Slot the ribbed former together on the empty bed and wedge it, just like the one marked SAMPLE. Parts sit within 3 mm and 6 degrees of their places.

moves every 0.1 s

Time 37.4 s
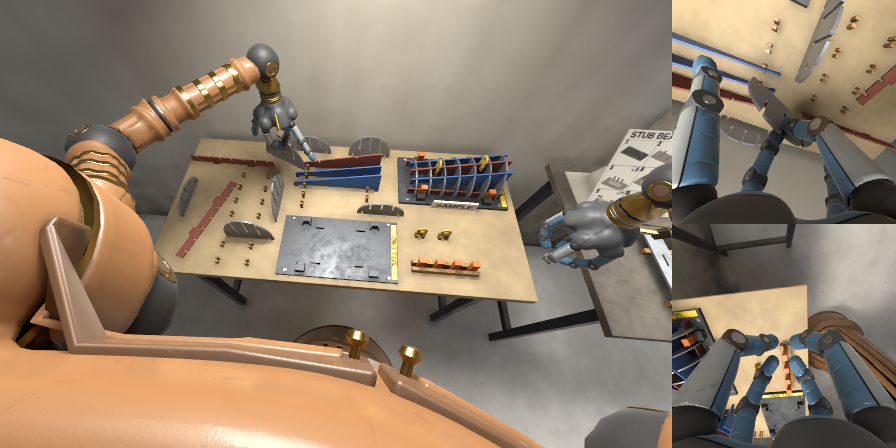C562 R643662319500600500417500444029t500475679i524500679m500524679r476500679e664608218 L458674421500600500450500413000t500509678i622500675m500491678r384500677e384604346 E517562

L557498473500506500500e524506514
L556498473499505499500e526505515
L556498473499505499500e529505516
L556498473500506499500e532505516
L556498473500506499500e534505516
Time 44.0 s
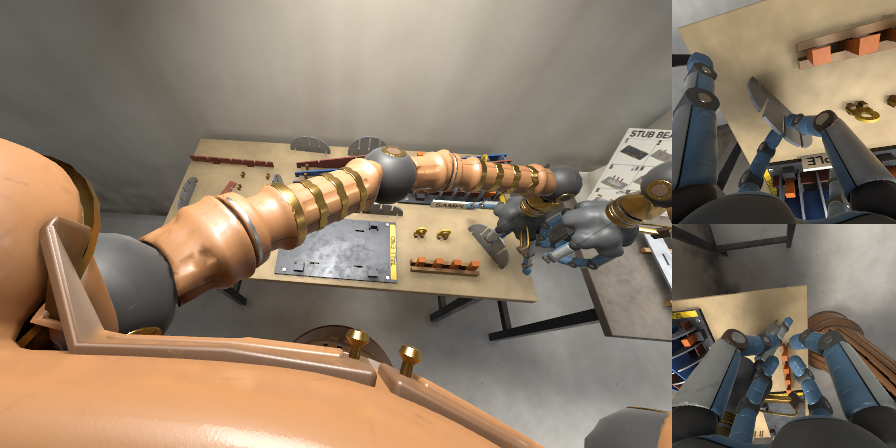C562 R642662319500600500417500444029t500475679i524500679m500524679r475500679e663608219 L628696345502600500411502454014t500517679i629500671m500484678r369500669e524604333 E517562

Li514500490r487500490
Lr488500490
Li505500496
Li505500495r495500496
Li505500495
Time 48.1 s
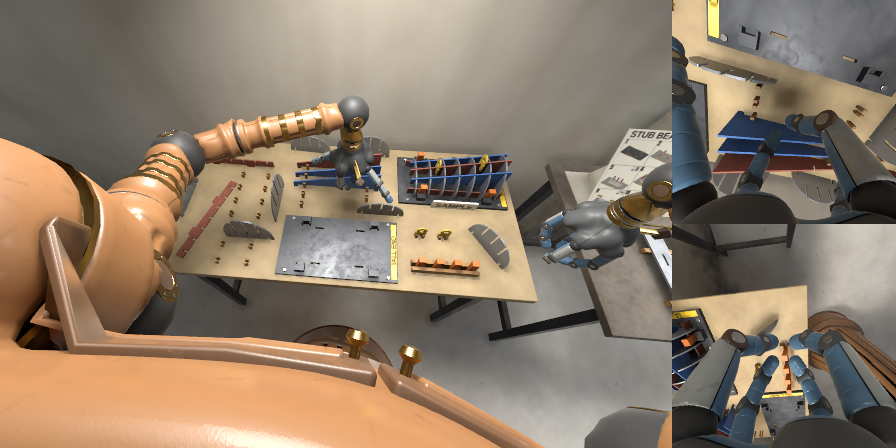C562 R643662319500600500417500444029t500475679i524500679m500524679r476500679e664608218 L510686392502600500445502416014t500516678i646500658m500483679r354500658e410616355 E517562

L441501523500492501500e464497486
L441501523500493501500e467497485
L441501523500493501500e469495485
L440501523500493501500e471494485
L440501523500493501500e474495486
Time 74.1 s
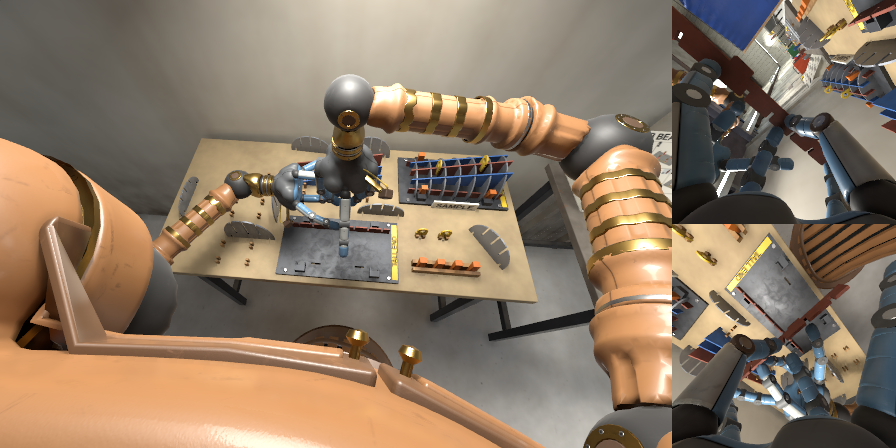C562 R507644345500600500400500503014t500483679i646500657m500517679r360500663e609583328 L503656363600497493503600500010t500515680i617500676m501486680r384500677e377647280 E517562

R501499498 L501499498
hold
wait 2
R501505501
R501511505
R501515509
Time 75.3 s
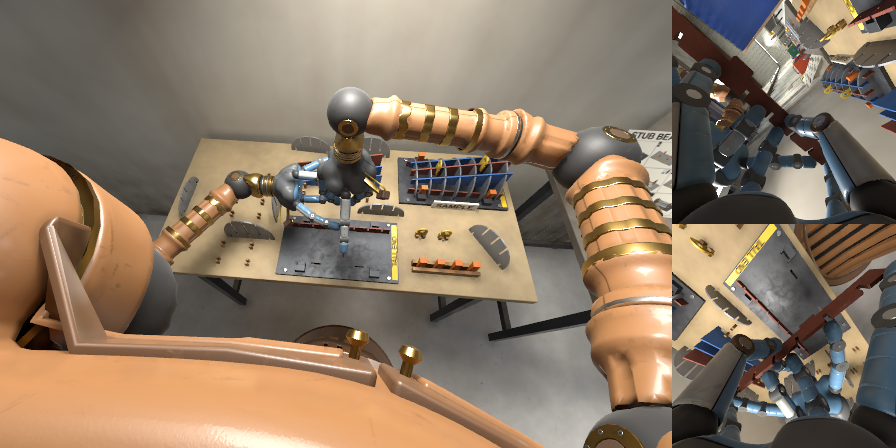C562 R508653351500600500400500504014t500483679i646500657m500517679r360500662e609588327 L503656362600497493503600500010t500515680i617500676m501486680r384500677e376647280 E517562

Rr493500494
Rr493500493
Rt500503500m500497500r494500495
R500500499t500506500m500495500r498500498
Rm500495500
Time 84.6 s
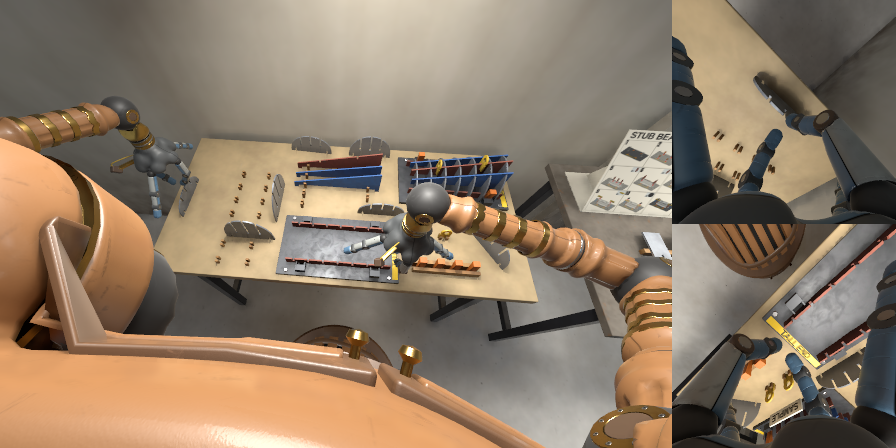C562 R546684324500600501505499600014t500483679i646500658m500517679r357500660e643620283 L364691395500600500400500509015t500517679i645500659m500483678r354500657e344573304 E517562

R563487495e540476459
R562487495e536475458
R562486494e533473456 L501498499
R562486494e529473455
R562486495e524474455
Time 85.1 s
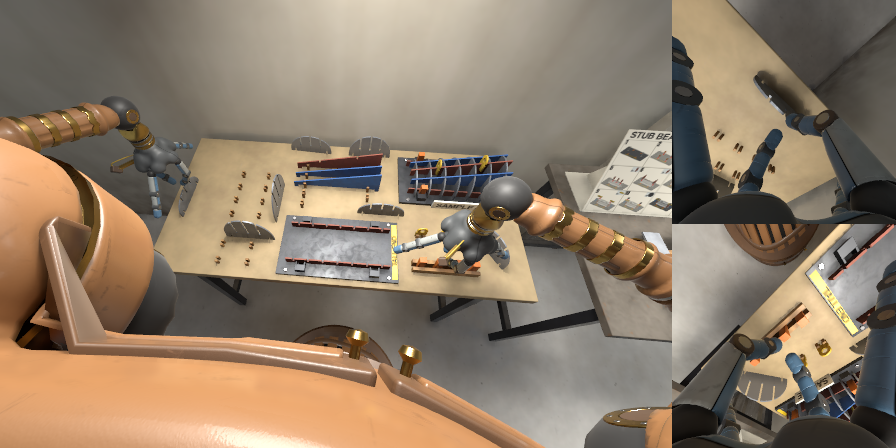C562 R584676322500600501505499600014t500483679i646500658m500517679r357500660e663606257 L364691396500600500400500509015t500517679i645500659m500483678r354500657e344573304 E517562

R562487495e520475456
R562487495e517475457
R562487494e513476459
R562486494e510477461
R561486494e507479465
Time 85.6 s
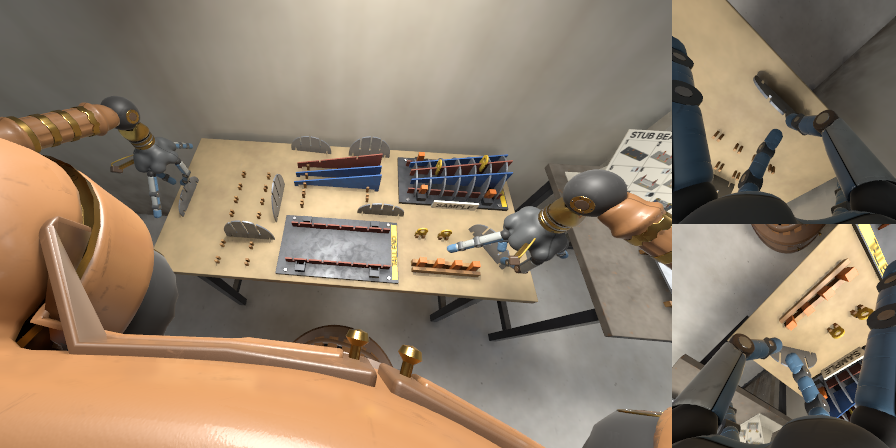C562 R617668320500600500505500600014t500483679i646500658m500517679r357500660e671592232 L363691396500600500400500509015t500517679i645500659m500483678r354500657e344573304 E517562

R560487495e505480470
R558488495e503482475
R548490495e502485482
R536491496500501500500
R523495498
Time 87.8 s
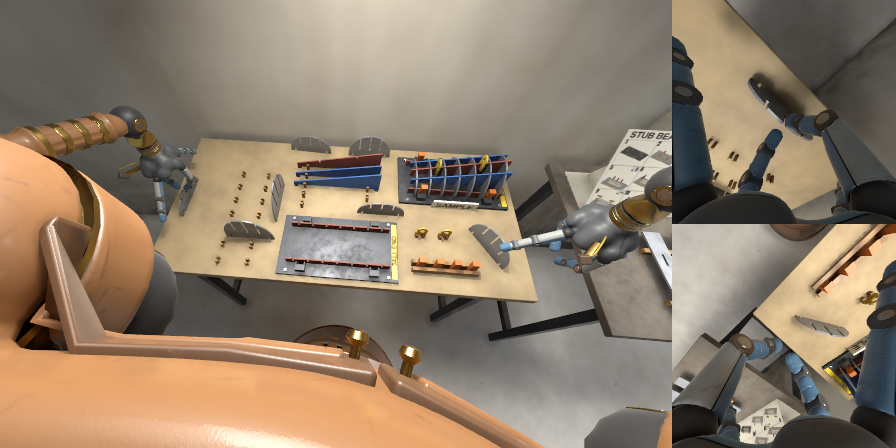C562 R645663318500600500506500600014t500483679i646500658m500517679r357500660e673583217 L363700396500600500400500510015t500517679i645500659m500483678r354500657e345580306 E517562

L500514499
L500506499
hold
hold
hold
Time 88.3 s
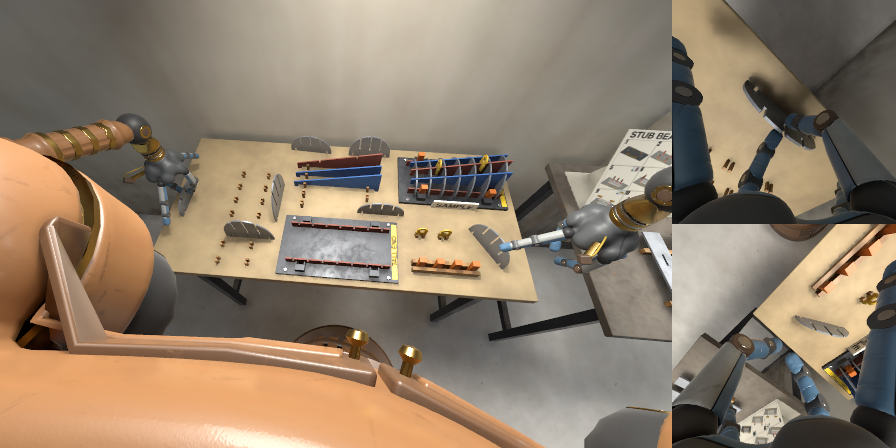C562 R645663318500600500506500600014t500483679i646500658m500517679r357500660e673583217 L363704396500600500400500509015t500517679i645500659m500483678r354500657e346582307 E517562

hold
hold
hold
L500499500
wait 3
Lt500495500m500504501
L500500499
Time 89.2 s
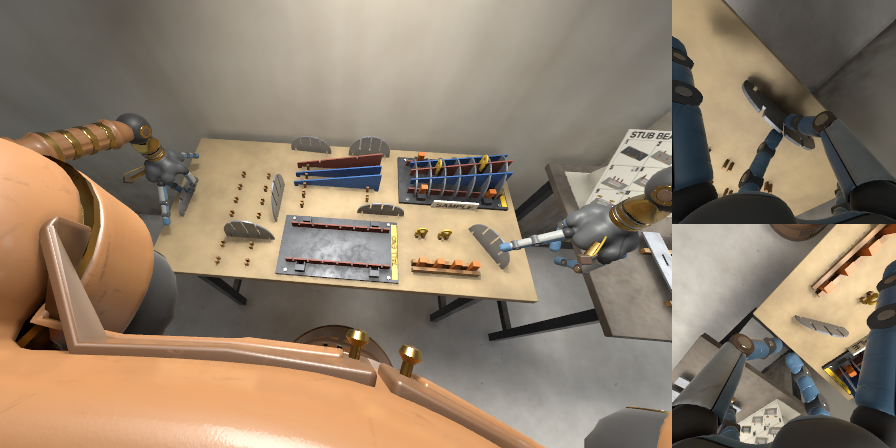C562 R645663318500600500506500600014t500483679i646500658m500517679r357500660e673583217 L363704397500600500400500509011t500514679i645500659m500484679r354500657e346582307 E517562

Lt500495500m500505500
Lt500495500m500506499
Lt500495500m500506500
Lt500498500m500504500
Lt500489493i499500501m500516489r503500503
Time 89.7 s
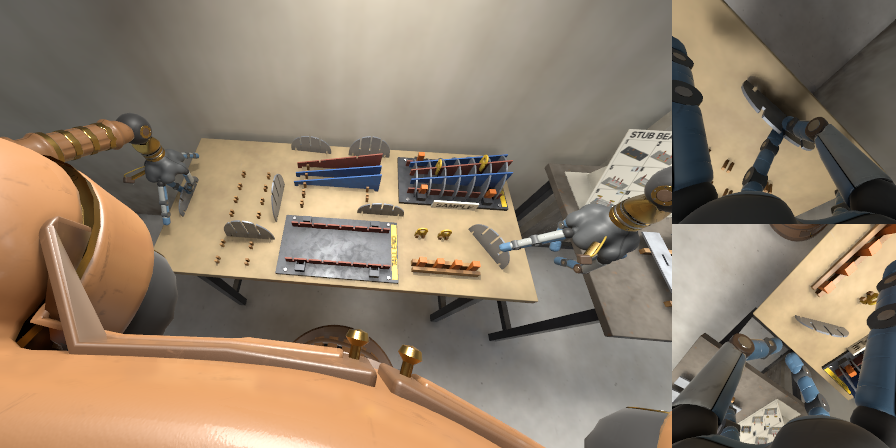C562 R645663318500600500506500600014t500483679i646500658m500517679r357500660e673583218 L363704397500600500400500509002t500510680i645500659m500489681r354500657e346582307 E517562

Lt500479484i496500504m500531475r507500506
Lt500471477i492500507m500540464r508500506
Lt500473479i491500507m500539466r508500506
L500496499t500474480i492500506m500539467r508500506
L500494499t500476482i492500506m500537470r508500505
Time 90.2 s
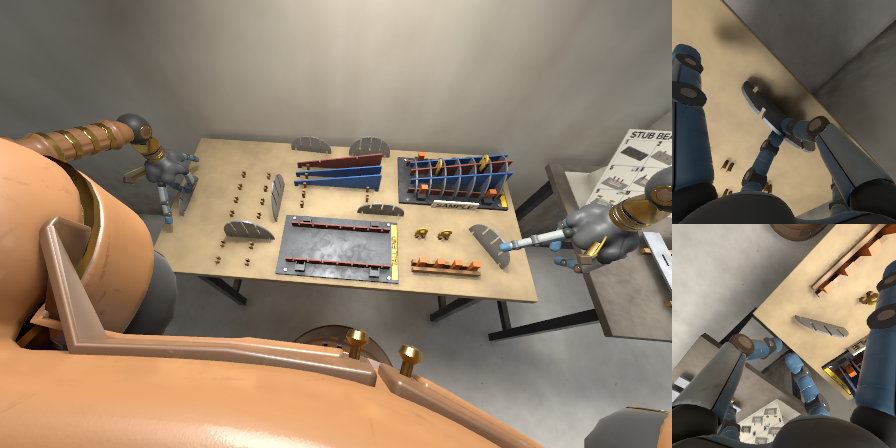C562 R645663318500600500506500600014t500483679i646500658m500517679r357500660e673583217 L363704397500600500400500509000t500508678i634500667m500491678r366500667e346582307 E517562

L501488499t500481487i492500505m500530478r508500505
L501480499t500487492i492500505m500522485r508500505
L500466499m500521486r508500505
L501453499t500484489i494500503m500525482r509500505e495471497
L502444498t500481487m500529478r509500504e494464494
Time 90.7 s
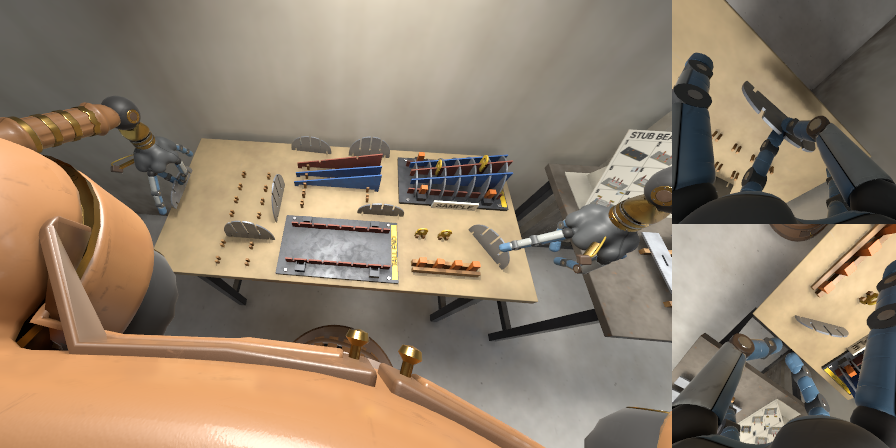C562 R645663318500600500506500600014t500483679i646500658m500517679r357500660e673584217 L363688397500600500400500509000t500508678i624500674m500490678r379500674e344574305 E517562

L506442496t500478485i496500502m500533475r507500503e495463493
L521451489t500476483i496500502m500536471e496470493
R501499499 L537464482t500473481i496500502m500539467e498474494
L548483476e500487499
L553492475i498500501e501493502
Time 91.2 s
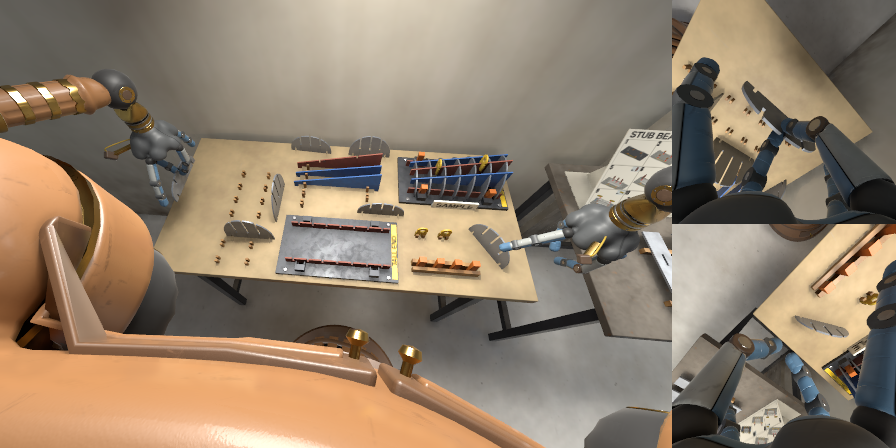C562 R645663318500600500506500600014t500483679i646500658m500517679r357500660e673584218 L380669389499600500400499509000t500508678i618500676m500491678r384500677e342558300 E517562

L555497474i498500501e502497505
L555499473e504499510
L555499473e505500513
L555499473e506501516
L555499472500499499500e508504519
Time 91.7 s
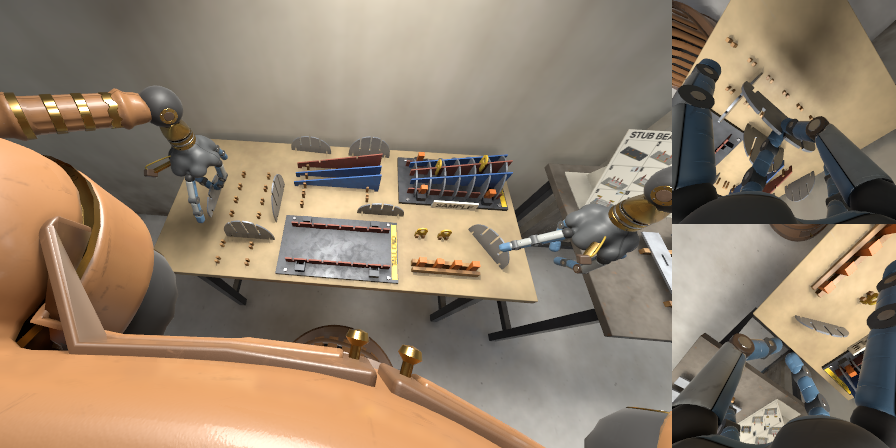C562 R645663318500600500506500600014t500483679i646500658m500517679r357500660e673584218 L410670375499600501400499509000t500508678i617500677m500490678r384500677e343557305 E517562

L555498473
L554499473
L554499473
L554498474499500500500e517512534
L554498474e523512539
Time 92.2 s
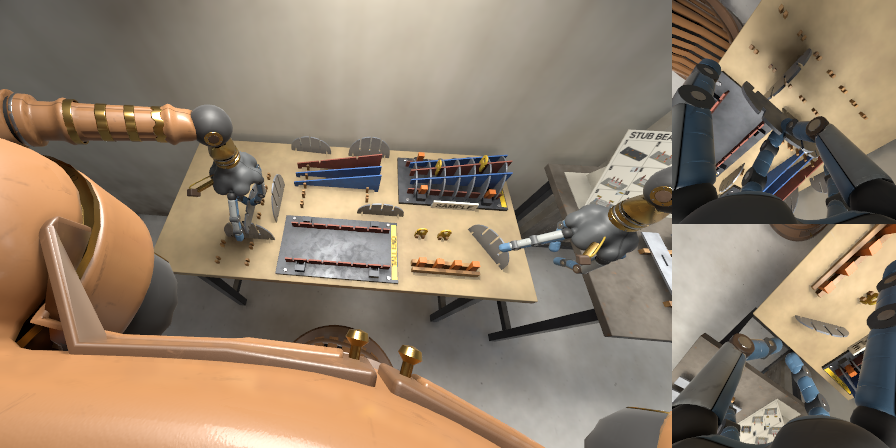C562 R645663318500600500506500600014t500483679i646500658m500517679r357500660e673583218 L440669361499600501400499508000t500507678i617500677m500491678r384500677e350562319 E517562

L555499473e524517539
L554500474e529521540
L549508476e530525538
L541517479e531528533
L526529485e523532520
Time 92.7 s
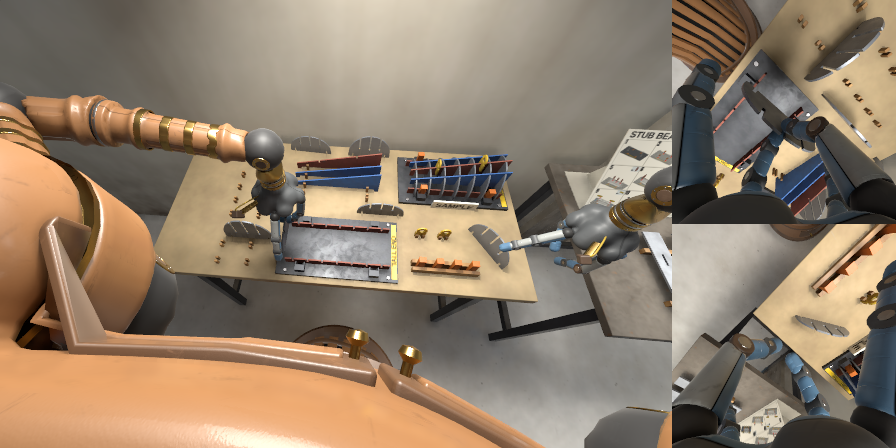C562 R644663318500600500506500600014t500483679i646500658m500517679r357500660e672583217 L464673349499600500400499508000t500507678i617500677m500490678r384500677e365575339 E517562

L511537493e514530508
L502536497e505525500
L499528498500500499500e504519498
L499518499t500474481m500540466e502511499
L499509499
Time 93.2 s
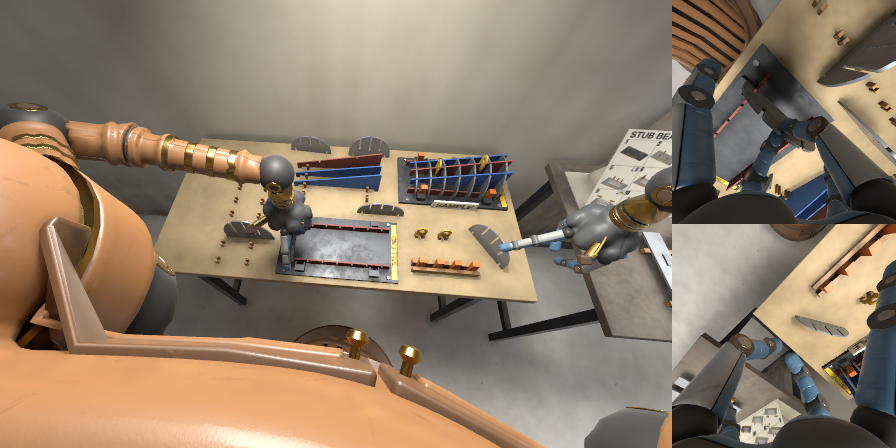C562 R645663318500600500506500600014t500483679i646500658m500517679r357500660e672583217 L468691347500600500400500508000t500508678i617500677m500491678r384500677e370587341 E517562

L499503500
hold
hold
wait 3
L498499499
hold
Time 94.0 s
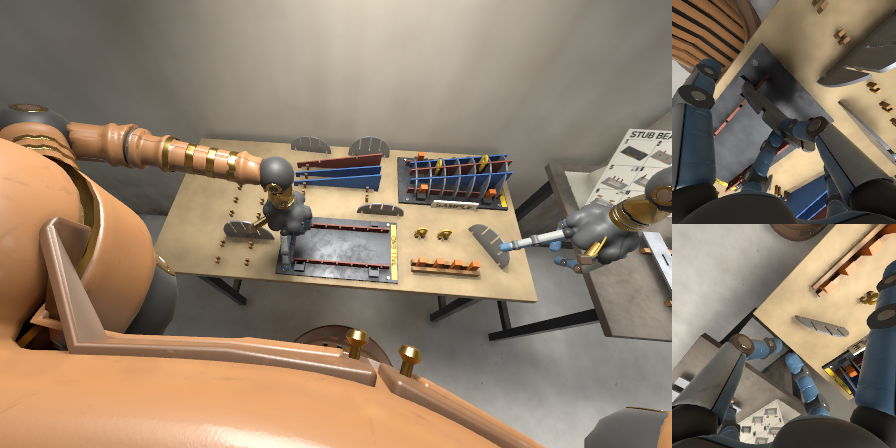C562 R644663318500600500506500600014t500483679i646500658m500517679r357500660e672583217 L468691347500600500400500508000t500508678i617500677m500491678r384500677e369587340 E517562

hold
hold
L499500499t500473480m500539467
L499502500499500499500
L499503500
L499503500499500499500
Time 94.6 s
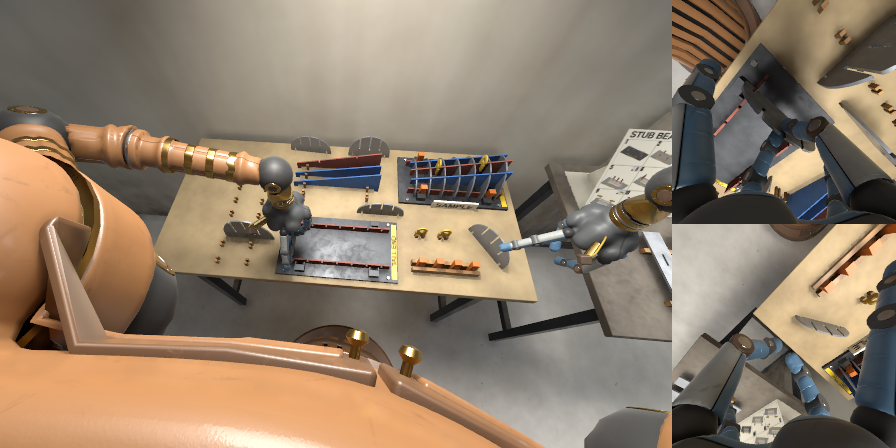C562 R644663318500600500506500600014t500483679i646500658m500517679r357500660e672583217 L467693348501600499400501508000t500507678i617500677m500490678r384500677e369588340 E517562

L500504500499500499500
L499504499
L499504499
L499504499
L500504499
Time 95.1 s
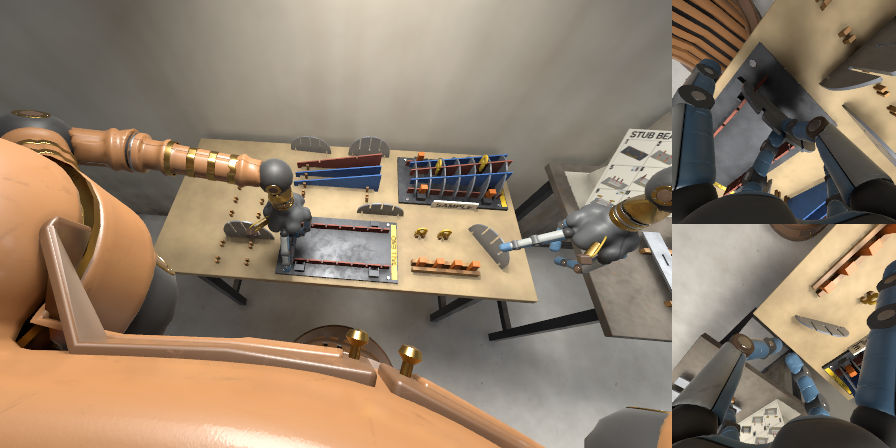C562 R644663318500600500506500600014t500483679i646500658m500517679r357500660e672583217 L467696348501600498400501508000t500507678i617500677m500490678r384500677e369590339 E517562

L500504499
L499504499
L499504499
L499504499501501500500
L499504499
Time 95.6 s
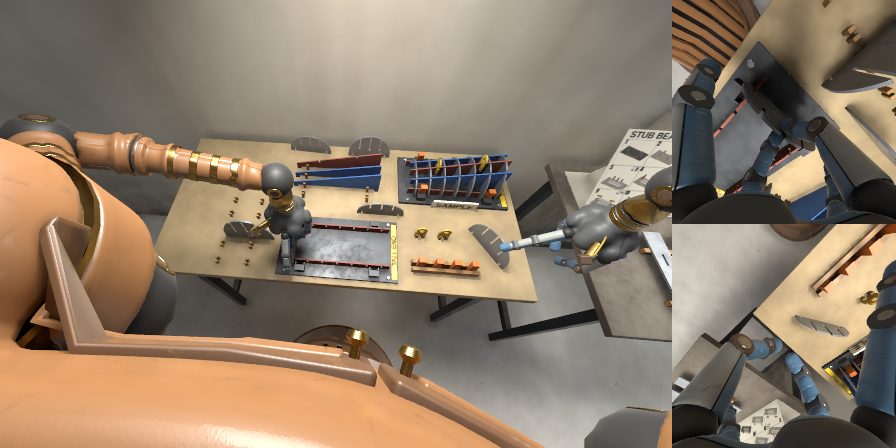C562 R644663318500600500506500600014t500483679i646500658m500517679r357500660e672583217 L467699348501600499400501509000t500507678i617500677m500490678r384500677e369592339 E517562

L499504499
L500504499
L500504499501500499500
L499504499
L499503499
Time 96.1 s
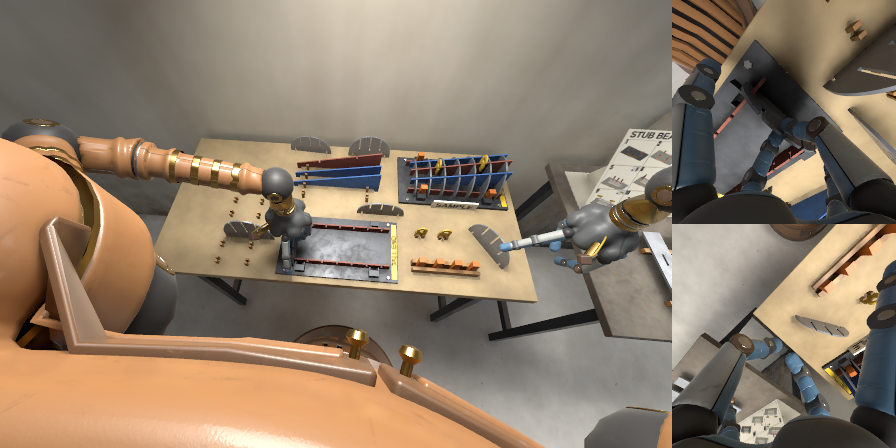C562 R644663318500600500506500600014t500483679i646500658m500517679r357500660e672583217 L467702348502600500400502509000t500507678i617500677m500490678r384500677e369593338 E517562

L499503499
L499504500
hold
hold
L499499500
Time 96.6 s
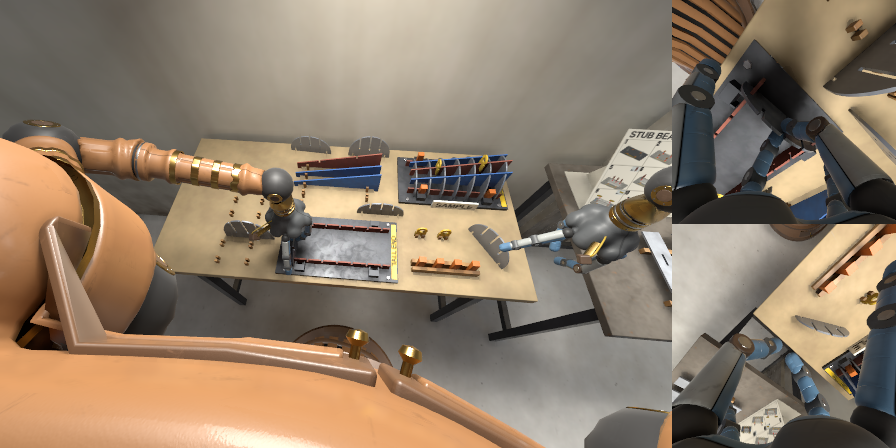C562 R644663318500600500506500600014t500483679i646500658m500517679r357500660e672584218 L467702348502600500400502509000t500507678i617500677m500491678r384500677e369594338 E517562

hold
hold
hold
hold
Lt500486491m500522486
Lt500499500m500501500
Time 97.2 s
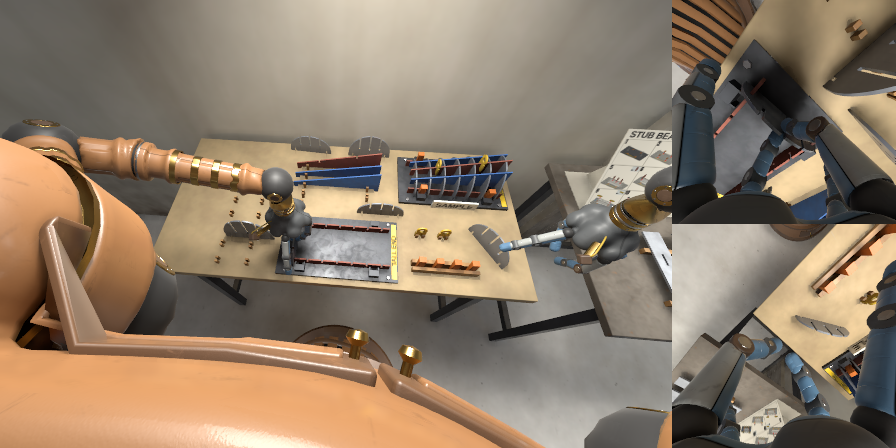C562 R644663318500600500506500600014t500483679i646500658m500517679r357500660e672583218 L467702348502600500400502509000t500508678i617500677m500490678r384500677e369594338 E517562

L499499499t500501500m500499500
L499497499t500501499m500499499
L500491499t500501499m500499499
L501482500t500502499m500498499
L505472502500496500500t500506500i512500493m500495500r488500494
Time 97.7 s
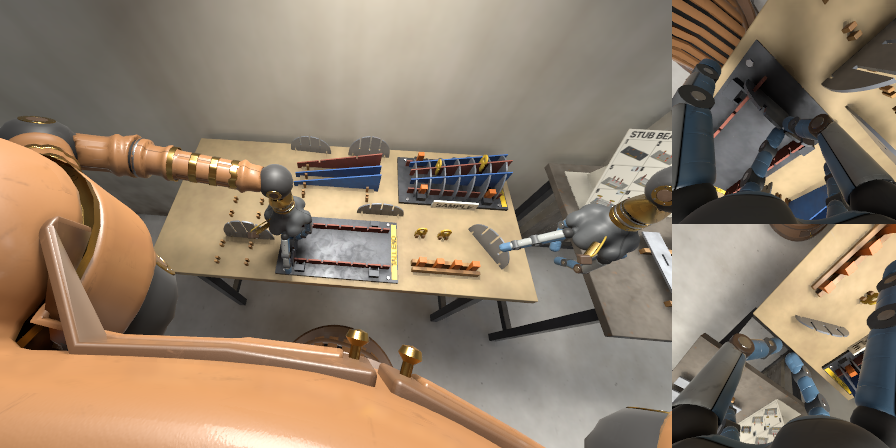C562 R644663318500600500506500600014t500483679i646500658m500517679r357500660e672583217 L468697348502600500400502509004t500511678i617500677m500487678r384500677e369591338 E517562

L513468504500491500500t500507500i517500490m500496500r483500491
L529477511500482500500t500504501i517500490r483500490
L544490517499474501500i516500489r484500489
L551496520499470501500i512500490r487500491e546530527
L552496520500469500500i509500493r490500493e548527524
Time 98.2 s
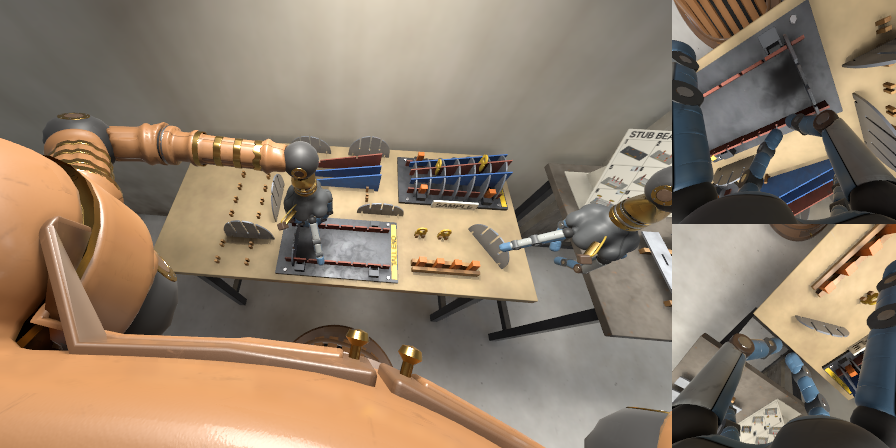C562 R645663318500600500506500600014t500483679i646500658m500517679r357500660e672583218 L485687355501600499404501471014t500517679i641500662m500484678r359500662e382598348 E517562

L551496519501469500500r495500496
L550495519501470500500r498500498
L550495519501470500500i501500499
L550496519501469500500e552518515
L550496520501469500500r497500497e552513514
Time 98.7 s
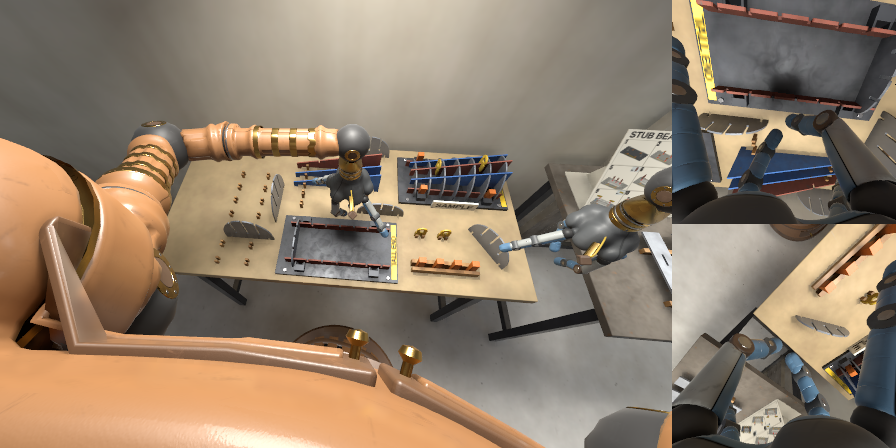C562 R644663318500600500506500600014t500483679i646500658m500517679r357500660e672583217 L513685366500600499437500422014t500517679i646500658m500484678r357500660e410611358 E517562

L550496520501470500500e552511511
L549496519501470500500e552509509
L546497518501471499500e549506507
L535502514502478499500e538507502
L522508509502486499500e525506499
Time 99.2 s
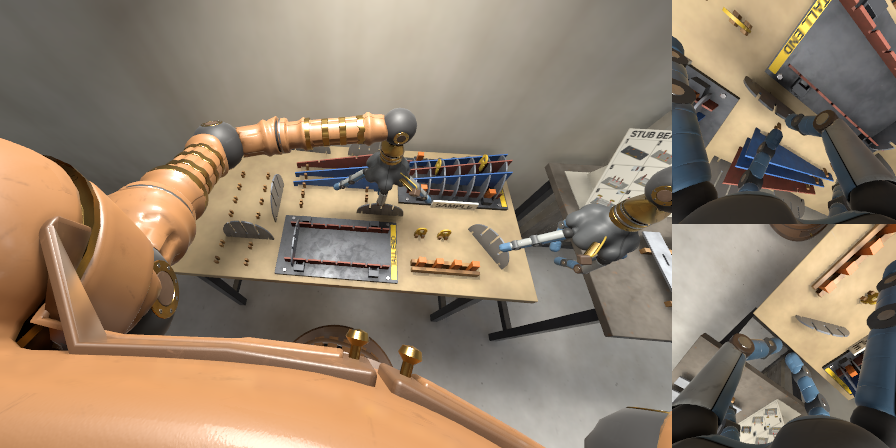C562 R644663318500600500506500600014t500483679i646500658m500517679r357500660e671583217 L538684376499600499486499401014t500517679i646500657m500484678r356500660e435615362 E517562

L509510505
L501508502501499499500
hold
L499501499
hold
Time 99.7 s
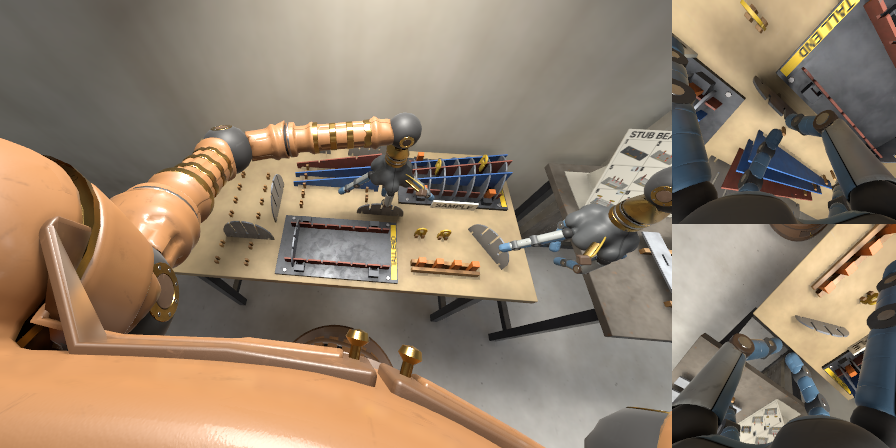C562 R644663318500600500506500600014t500483679i646500658m500517679r357500660e672583217 L541688378499600500491500400014t500517679i646500657m500484678r356500660e439617361 E517562

hold
L498506500
L498514501501499499500
L498522501
L497525501
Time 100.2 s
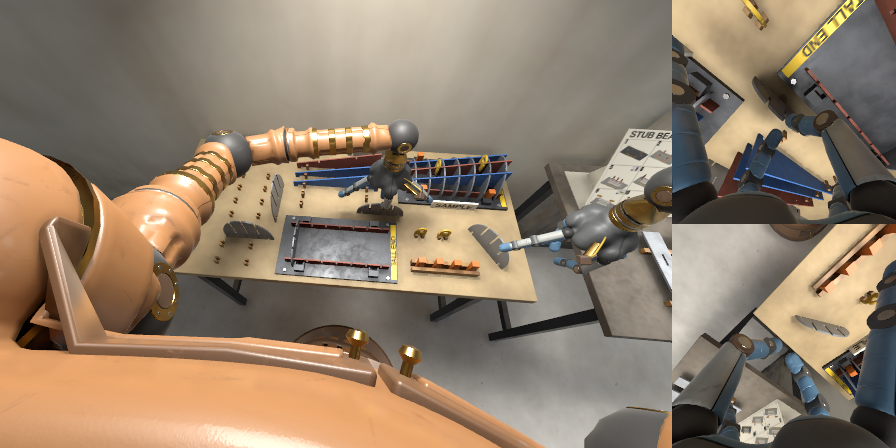C562 R644663318500600500506500600014t500483679i646500658m500517679r357500660e672583217 L541694378500600500492500400014t500517679i646500657m500484678r356500660e438620359 E517562

L497521500e502507496
L499514500e502503499
L499507499
hold
hold
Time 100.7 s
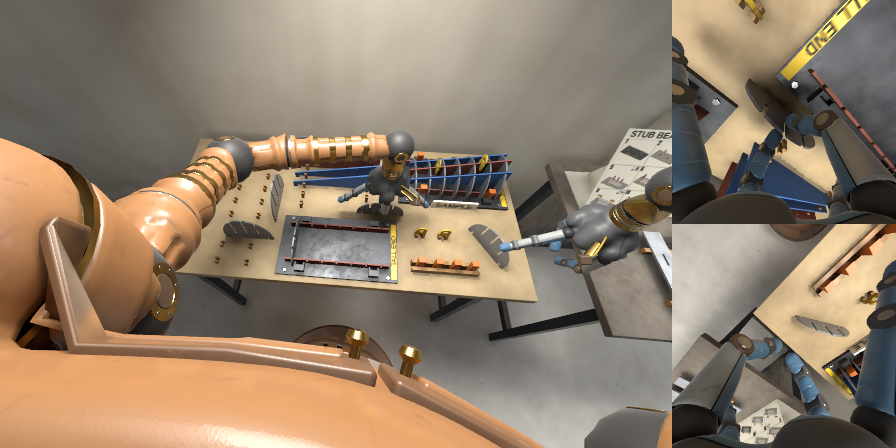C562 R644663318500600500506500600014t500483679i646500658m500517679r357500660e672583217 L541701378500600501492501400014t500517679i646500657m500484678r356500660e438622358 E517562

Lt500497500m500502500r498500498
L499500500t500495500m500504500
Lt500495500
Lt500495500m500504500r497500497
Lt500501500m500504500
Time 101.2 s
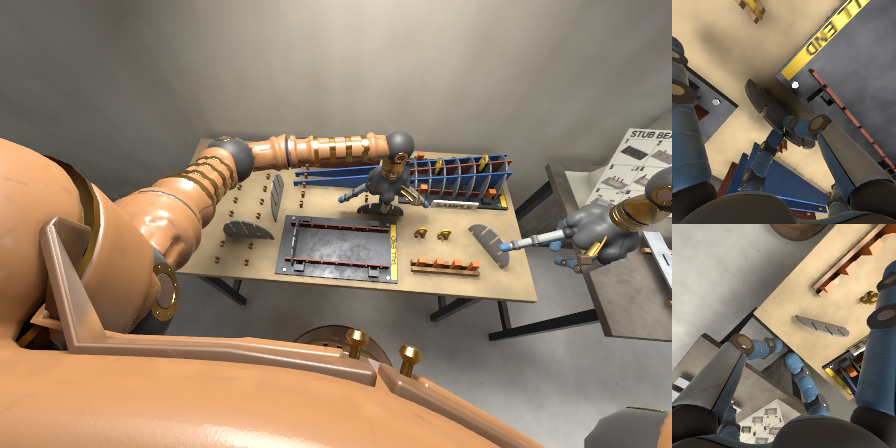C562 R644663318500600500506500600014t500483679i646500658m500517679r357500660e672583217 L541701379500600501492501400004t500511679i646500657m500488679r358500661e438622358 E517562

Lm500505500
Lt500502500m500505500
Lt500498499m500501499
Lt500487493i496500503m500515490r498500498
Lt500477485i493500506m500529477r502500501
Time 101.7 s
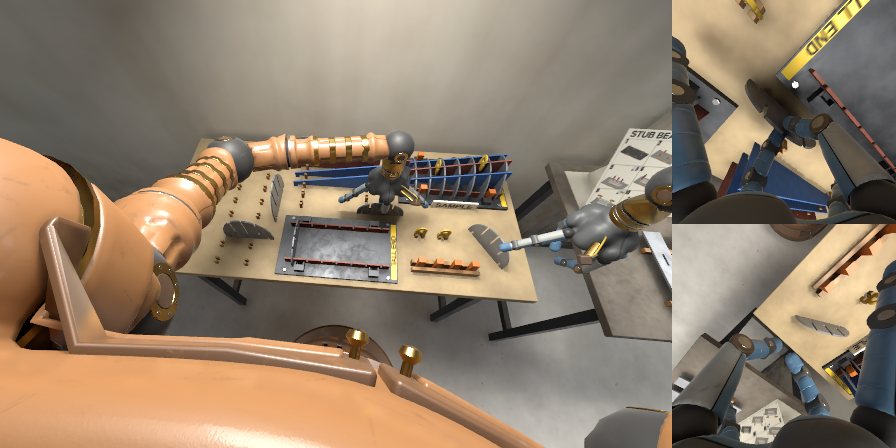C562 R644663318500600500506500600014t500483679i646500658m500517679r357500660e672583217 L541701379500600501492501400000t500511678i644500659m500492678r359500662e438622358 E517562

L499498499t500472479i492500506m500538467r505500504
L499496499t500473481i492500506r506500505
L499489499i492500506m500537469r505500503
L498481499i492500505r504500502
L494470497500503500500i492500505r504500502
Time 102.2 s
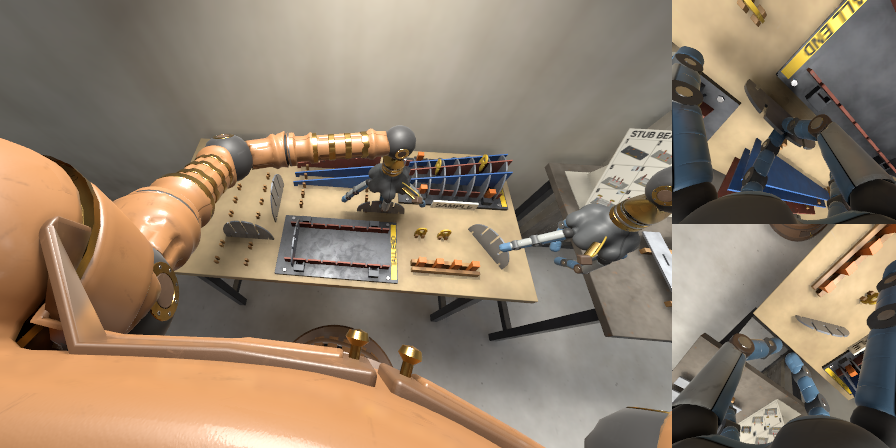C562 R644663318500600500506500600014t500483679i646500658m500517679r357500660e672583217 L541698378500600501492501400000t500510678i633500668m500493677r369500669e438621358 E517562

L487463494500508500500i492500505r508500505e488483508
L475472488500518500500i492500505r508500505e476484506
L463487481499526500500i491500505r507500504e466489501
L457496478499529500500i491500504e461491497
L457497478499530500500e461488496
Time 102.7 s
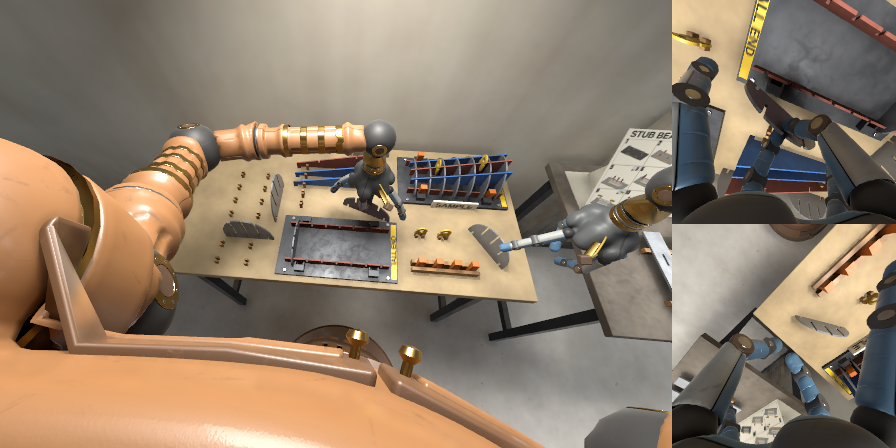C562 R644663318500600500506500600014t500483679i646500658m500517679r357500660e672583217 L524687370501600501452502412000t500509678i618500676m500493677r379500675e422615359 E517562

L457497478499530501500i496500502r503500501e463485496
L457498478499530501500e463484495
L458498478499530501500e463483493
L457497478499530501500r503500501e463481492
L457497478499530501500e463478492
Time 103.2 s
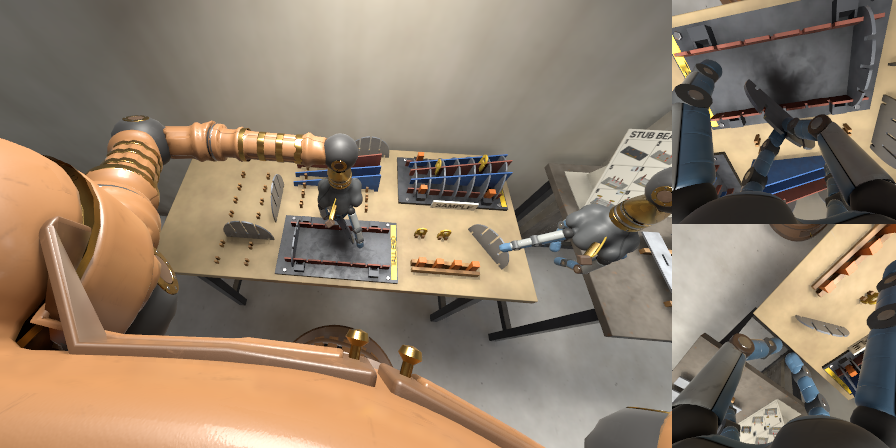C562 R644663318500600500506500600014t500483679i646500658m500517679r357500660e672583217 L502686358501600501412501453000t500509678i616500677m500493677r383500676e400606355 E517562

L457498478499530501500e464476491
L457497478499530501500e465474489
L459498479499529501500e468473489
L466501482499524500500e474478489
L474503487499517500500
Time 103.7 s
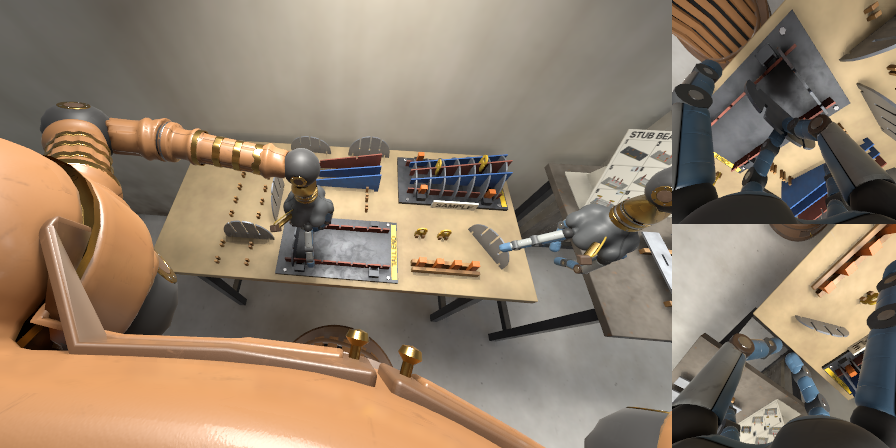C562 R644663318500600500506500600014t500483679i646500658m500517679r357500660e672584217 L482687347501600500400501503000t500509678i616500677m500493677r384500677e381593349 E517562

L485504493499509501500
L495505498
hold
L500500499500500500500
hold
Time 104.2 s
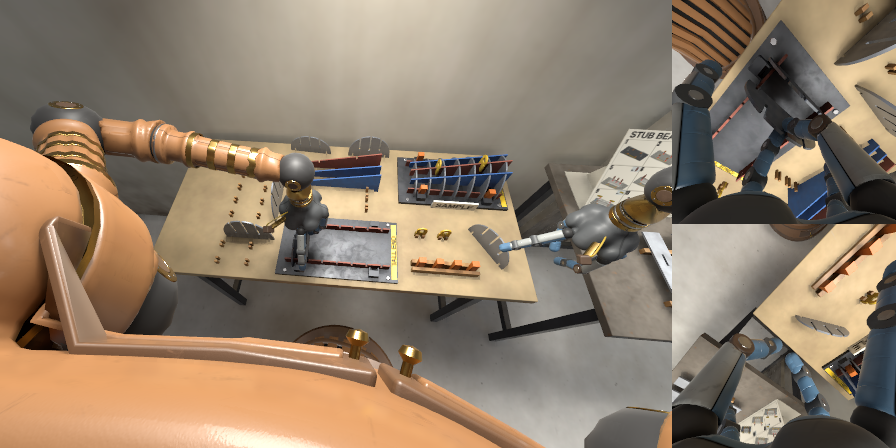C562 R644663318500600500506500600014t500483679i646500658m500517679r357500660e672583217 L479689346500600499400500508000t500509678i616500677m500493677r384500677e378592347 E517562

hold
hold
L500500500
L500502500
L500504499
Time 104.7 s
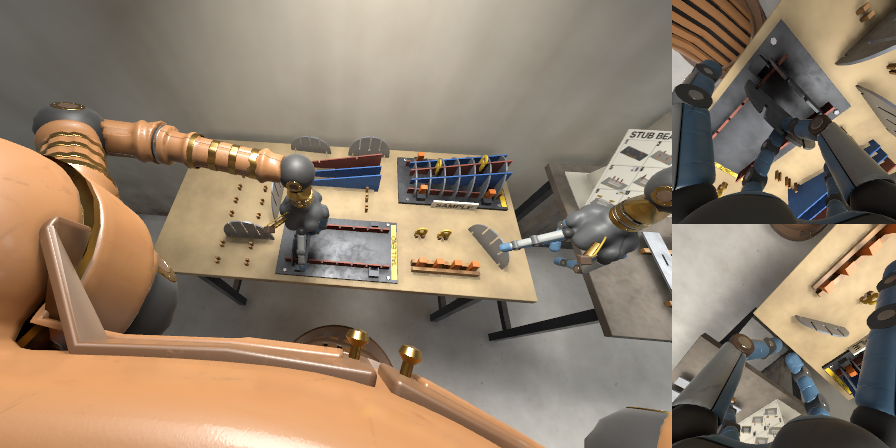C562 R644663318500600500506500600014t500483679i646500658m500517679r357500660e672583217 L480689347500600499400500508000t500509678i616500677m500493677r384500677e379592347 E517562

L499504499
L499503499
L499503499
L499504499
L499504499
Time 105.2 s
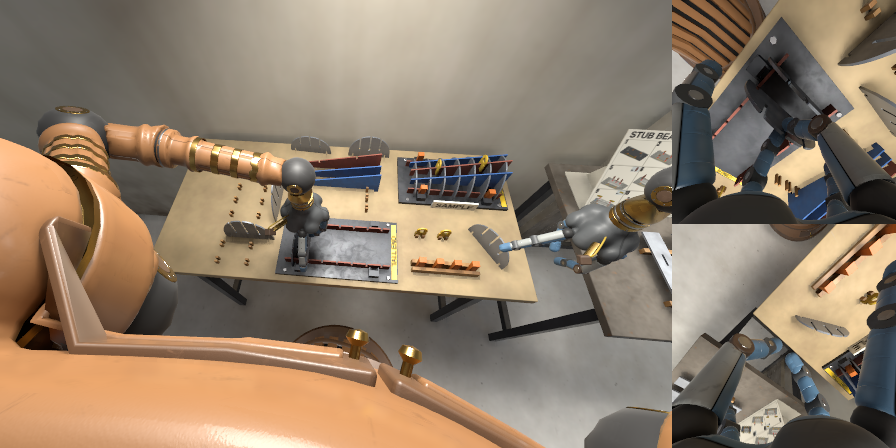C562 R644663318500600500506500600014t500483679i646500658m500517679r357500660e672583217 L480693346500600499400500508000t500509678i616500677m500493677r384500677e379594347 E517562

L499504499
L500504499
L500504499
L499503499
L499503499
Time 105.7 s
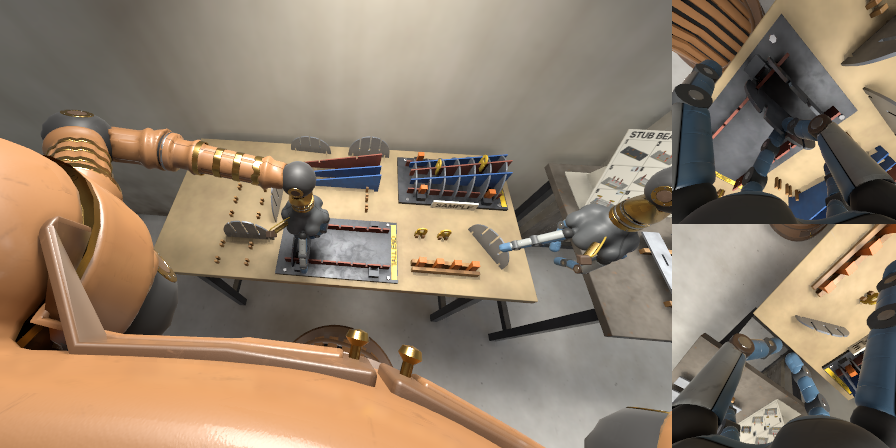C562 R644663318500600500506500600014t500483679i646500658m500517679r357500660e672583217 L480695346500600499400500508000t500509678i616500677m500493677r384500677e380596347 E517562

L499504499
L499504499
L499504500
L499504500
L499504499
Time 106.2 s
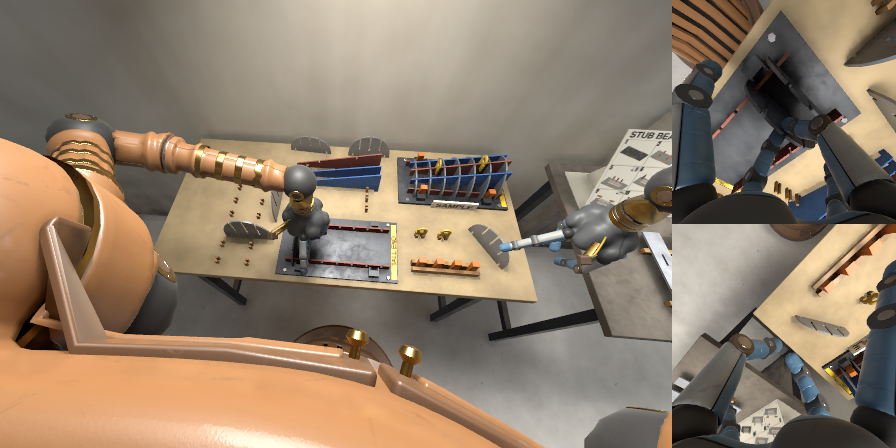C562 R644663318500600500506500600014t500483679i646500658m500517679r357500660e672583217 L480698347500600499400500508000t500509678i616500677m500493677r384500677e380597346 E517562

L499503499501500500500
L499503499
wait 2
L499502500t500480486m500529478
L499500500t500493496m500511494
Lt500501500m500499500
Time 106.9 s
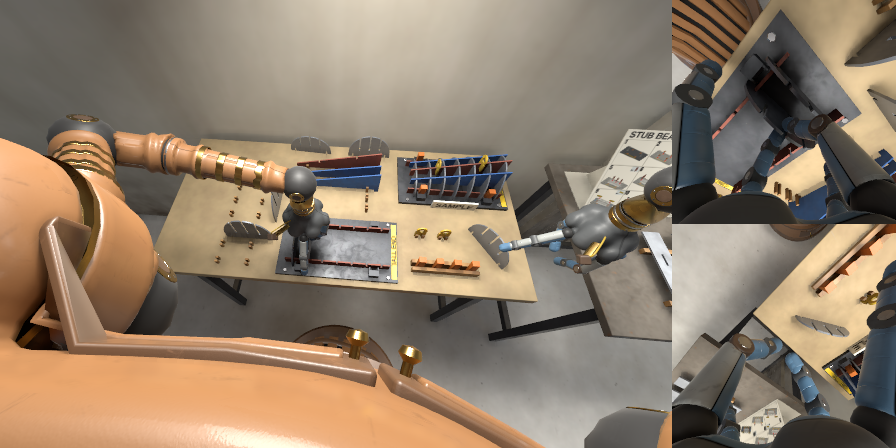C562 R644663318500600500506500600014t500483679i646500658m500517679r357500660e672584218 L480699347500600500400500508000t500510678i616500677m500493677r384500677e380598347 E517562

L499498500t500501500
L499492499t500501499m500498499
L499484500t500501499m500499499
L498473503500499500500t500503499m500497499
L498467510501496500500m500497500
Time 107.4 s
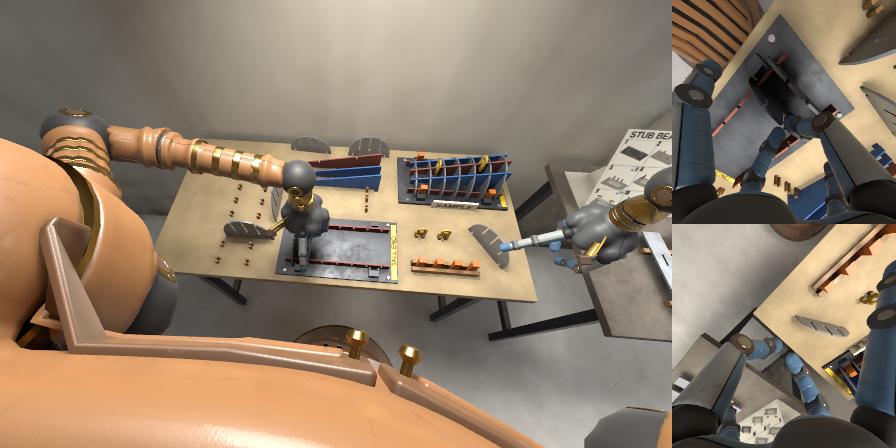C562 R644663318500600500506500600014t500483679i646500658m500517679r357500660e672583217 L480692347500600500400500508005t500513677i615500677m500489677r384500677e379594347 E517562

L498476529503488499500t500502501i513500494m500496501r488500494
L497489548504480498500t500501501i520500489m500496501r480500489
L497496557504476498500t500501501i519500489m500497501r480500488e499503499
L496496558505476498500i514500490m500498501r484500489e502504501
L496496558506477497500i511500491r489500491e503506500
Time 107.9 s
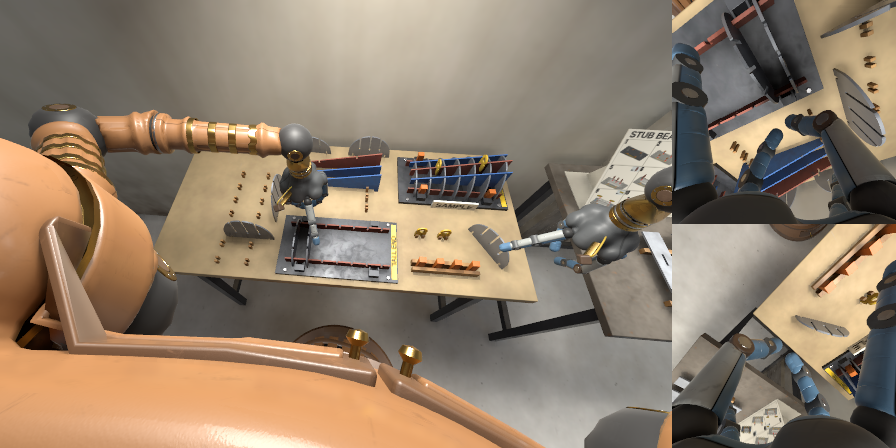C562 R644663318500600500506500600014t500483679i646500658m500517679r357500660e672583217 L479684372501600507404503473012t500516678i638500664m500484678r362500664e378592346 E517562

L497495557506477496500i505500496m500499501r493500494e505508501
L497495557506476496500t500501500i508500493e508509503
L497496557506476496500i505500496r498500498e510510504
L497496557507477495500i503500497e511509505
L497496557506477495500r499500499e513510506
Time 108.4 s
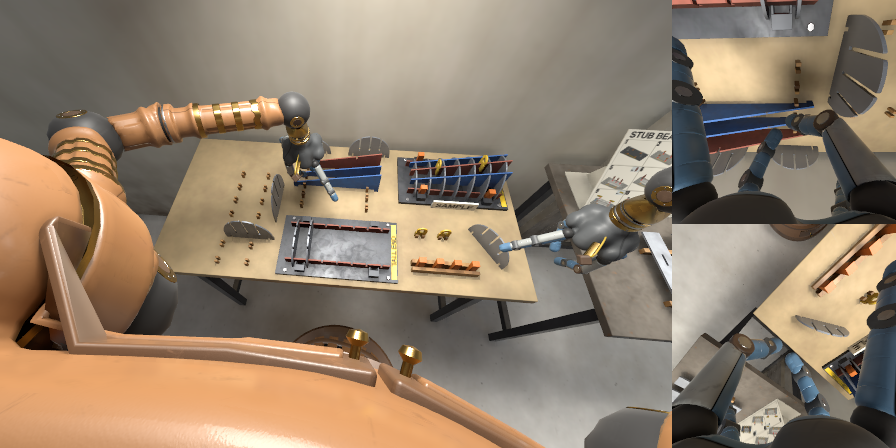C562 R644663318500600500506500600014t500483679i646500658m500517679r357500660e672583217 L477682404503599517426514434014t500517678i644500659m500483679r355500658e382597348 E517562

L496496557506477494500i502500498e515510507
L496496557506477494500i504500496e517507509
L497496557506477493500e519509509
L497495557506477493500e521509510
L497496555506478493500e522507511
